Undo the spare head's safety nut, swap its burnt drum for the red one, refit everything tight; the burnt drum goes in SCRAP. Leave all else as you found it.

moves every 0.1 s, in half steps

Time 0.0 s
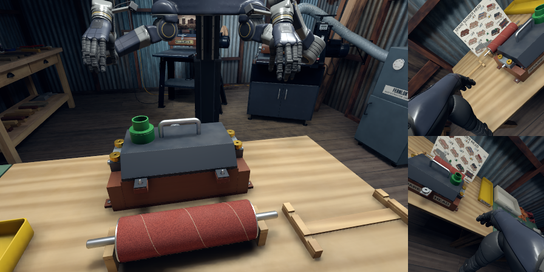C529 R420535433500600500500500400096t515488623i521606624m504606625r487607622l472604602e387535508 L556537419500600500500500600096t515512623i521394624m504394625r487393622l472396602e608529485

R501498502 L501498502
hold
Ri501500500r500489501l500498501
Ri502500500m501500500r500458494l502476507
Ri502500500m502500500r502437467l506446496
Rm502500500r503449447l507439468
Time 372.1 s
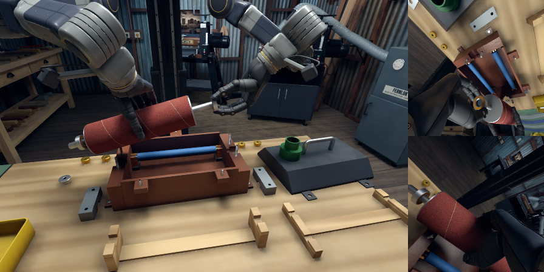C529 R462558364524597504479501598066t516509625i521590627m504589625r488590621l472599605e398497378 L508545372404524483482407467026t523474624i523432625m505435624r490457556l478458551e576527442

L495498502436516489500t497469489i498519494
L495500502436516489500t494469489e498526545
L495498502438516489500
L495498502438516489500
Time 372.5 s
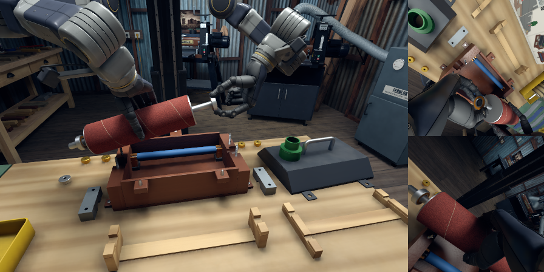C529 R462558364524597504479501598066t516509625i521590627m504589625r488590621l472599605e398497378 L508546372404524483474404512026t523474624i523432625m506435624r490457556l478458551e576533452

L495498502436516489500t492469489
L495498502436516489500e473542558
L493498503436516489500
L493498503435516488500t492469488
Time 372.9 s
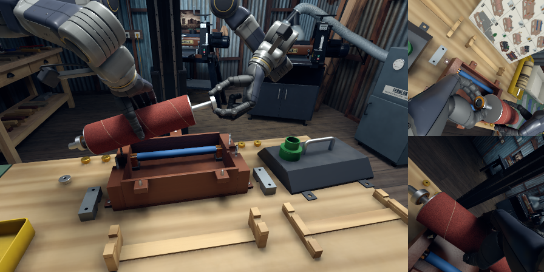C529 R462558364524597504479501598066t516509625i522590627m505589625r488590621l472599605e398497378 L507546372404524483471422556026t521475624i523432625m506435625r490457556l478458551e570542465

L495498502437516487500e454542554
L495496502445514490500
L495498502455510492500
L495498502473506494500
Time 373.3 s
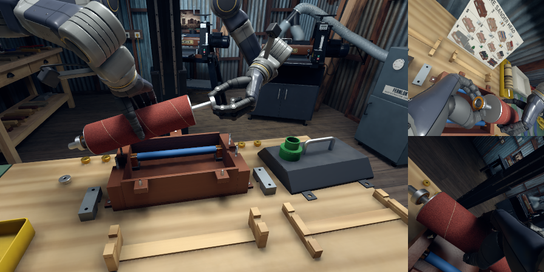C529 R462558364524597504479502598066t516509625i521590627m505589625r488590621l472599605e398497378 L507546372404524483473448581027t517474624i523432625m506433625r490457556l478458551e561550475

L495498502488502497500
L495498504t495469489i498518495
hold
L495496504500500500500
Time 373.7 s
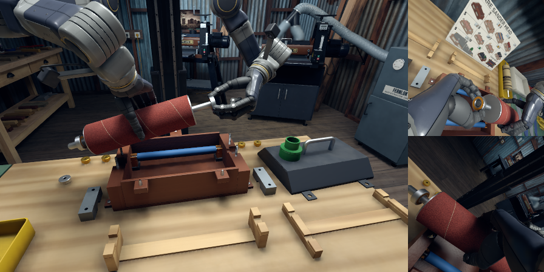C529 R462558364524597504479502598066t516509625i522590627m505589625r488590621l472599605e398497378 L507546372404524483473450582027t515475624i523433626m506433625r490457556l478458551e559550476

L495498502514498502500
L495498502532494503500e537476466
L493498503547490507500
L493498503557486509500t503469489i499515495e548460441
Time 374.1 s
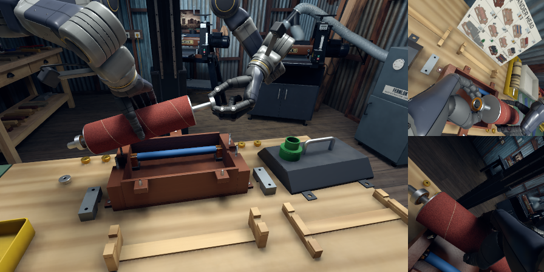C529 R462558364523597504478501598066t516509625i522590627m505590625r489590621l472599605e398497378 L507546372404524483471427562026t506474623i523435625m507432625r490457556l478458551e566546470

L493498503560484510500e545456434
L493498503561486510500t511470490m499517494e535456432
L493498503562486511500t515470491i497512496e526458431
L493498503562484511500t519470491m498518493e518460433
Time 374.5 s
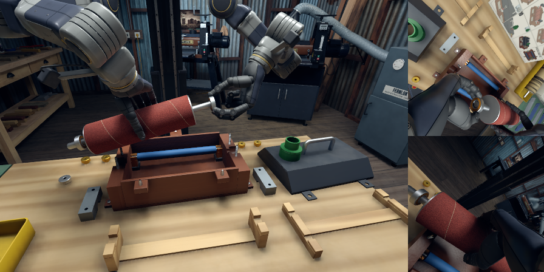C529 R462558364523597505478501598066t516509625i522590627m505590625r489590621l472599605e398497378 L507546372404524483473406519024t502473622i524437625m508431626r490457556l478458551e574536457

L493498503562484511500e511464436
L493498503564486511500t520469490e503466439
L493498503564486511500e496472443
L491498504562484511500e491478447
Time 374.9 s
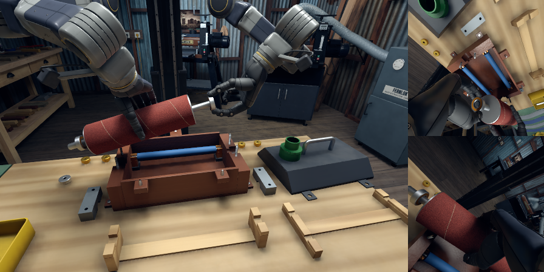C529 R462558364523597505478500598066t516509625i522590627m505590625r489590621l472599605e398497378 L507546372405525483481406470026t509475624i524435625m507432625r490457556l478458551e575529445

L493500503563484513500t515468489i497515495e489482450
L493500503562486511500e486484454
R502490504 L493498503555488510500e486486460
L493498503544490509500e493484470
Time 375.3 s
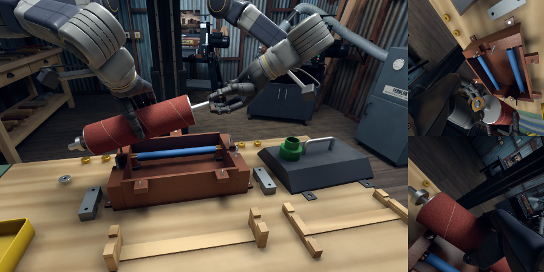C529 R462558364523597505478500598066t516509625i522590627m505590625r488590621l472599605e398497378 L506546372404524483493427432027t513475624i524435625m507433625r490457556l478458551e574526436

L495500502524494505500e496488482
hold
Lt512467488m498515494
hold
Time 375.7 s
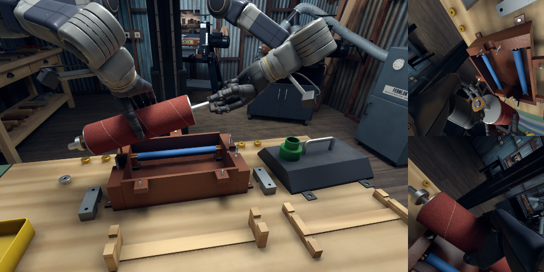C529 R462558364523597505478500598066t516509625i522590627m505590625r488590621l472599605e398497378 L506546372404524484495431427027t515476624i524435625m506434625r490457556l478458551e574524435

L495498502498500501500
L495498502484504498500
L495500502464508494500t507466487m500513495
L495500502450512492500
